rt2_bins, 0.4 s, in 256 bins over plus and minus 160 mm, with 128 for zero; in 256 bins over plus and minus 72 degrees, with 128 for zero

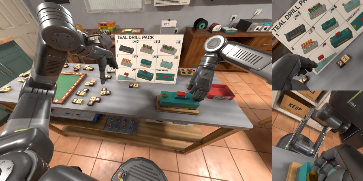R 491 -150 57, 0 2 -100, -98 18 0, 9, tips 15 35 123, 24 65 124, 5 53 124, -10 43 56, -22 42 51. L 420 255 167, -1 0 -100, -100 0 1, 96, tips 15 12 123, 21 -106 124, 4 -106 125, -13 -107 122, -28 -104 102. Base. Head 18 40. Camera 138 28 412, 64 24 -73, 31 -95 -4

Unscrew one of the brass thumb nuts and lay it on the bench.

0 129 129 128 128 128 128 255 128 128 128 128 127 127 129 129 129 128 128 128 128 128 128 128 128 128 128 128 128 0 128 128 128 128 128 128 128 128 128 128 128 128 128 128 128 128 128 128 128 128
